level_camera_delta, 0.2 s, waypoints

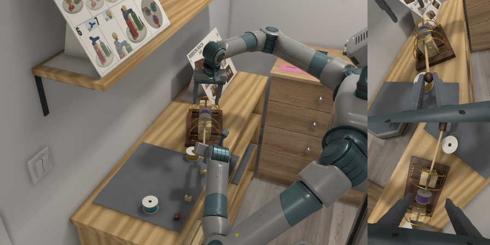R 98 872 1410, -8 98 21, -100 -7 -5, 84. L 86 986 1223, -14 54 83, 94 34 -6, 21. Base. Camera 1894, 0 57 82, 100 0 0

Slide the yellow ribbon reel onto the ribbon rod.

R478495461482488486500 L500500500500500500479 B500500500
